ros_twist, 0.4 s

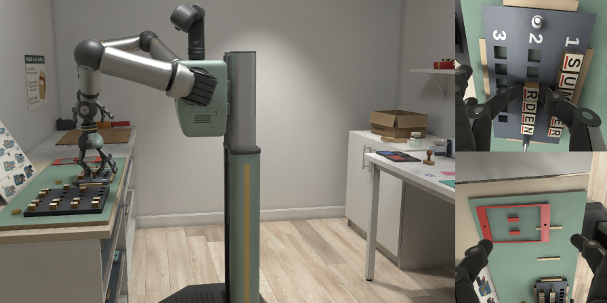R 511 -411 202, -1 -1 -100, -100 -1 1, 100, tips 0 -59 145, 23 101 130, 0 58 147, -23 102 129. L 450 -9 53, -6 1 -100, 100 0 -6, 13, tips 0 16 144, 23 -78 145, 0 -15 146, -23 -78 144. Base. Camera 216 1772 454, -15 -97 -19, -99 16 0

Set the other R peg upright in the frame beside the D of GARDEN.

right_twist: {linear: {x: 0.000, y: 0.000, z: 0.000}, angular: {x: 0.00, y: 0.00, z: 0.00}}
right_gripper: {position: 0.100}
right_thumb: {thumb_x: 0.000, thumb_y: 0.000, thumb_z: 0.000}
right_index: {index_x: 0.000, index_y: 0.000, index_z: 0.000}
right_middle: {middle_x: 0.000, middle_y: 0.000, middle_z: 0.000}
right_ring: {ring_x: 0.000, ring_y: 0.000, ring_z: 0.000}
left_twist: {linear: {x: 0.000, y: 0.000, z: -0.006}, angular: {x: 0.00, y: 0.00, z: 0.00}}
left_gripper: {position: 0.000}
left_thumb: {thumb_x: 0.000, thumb_y: 0.008, thumb_z: 0.004}
left_index: {index_x: 0.000, index_y: 0.000, index_z: 0.000}
left_middle: {middle_x: 0.000, middle_y: -0.012, middle_z: 0.009}
left_ring: {ring_x: 0.000, ring_y: 0.000, ring_z: 0.000}
cmd_vel: {linear: {x: 0.000, y: 0.000}, angular: {z: 0.000}}
